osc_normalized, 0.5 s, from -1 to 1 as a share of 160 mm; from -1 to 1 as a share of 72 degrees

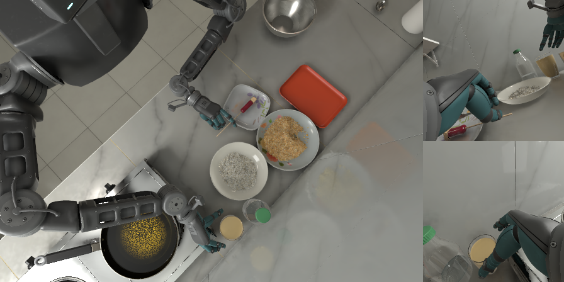R 694 -152 159, 47 49 -74, 72 -69 0, 96, tips 15 -9 124, 21 102 125, 4 103 125, -13 104 122. L 440 107 68, 72 -3 -69, -68 -23 -69, 6, tips 15 -21 124, 20 -41 116, 5 -43 114, -13 -107 122. Base. Camera 578 -72 1062, -12 12 -99, 71 70 0

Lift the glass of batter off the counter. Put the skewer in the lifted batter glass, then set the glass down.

[0.034, 0.025, -0.051, 0.000, 0.000, 0.000, -1.00, 0.000, 0.000, 0.000, 0.000, 0.000, 0.000, 0.000, 0.000, 0.000, 0.000, 0.000, 0.000, 0.013, -0.005, -0.037, 0.000, 0.000, 0.000, 0.86, 0.000, 0.000, 0.000, 0.000, 0.000, 0.000, 0.000, 0.000, 0.000, 0.000, 0.000, 0.000, 0.000, 0.000, 0.000]
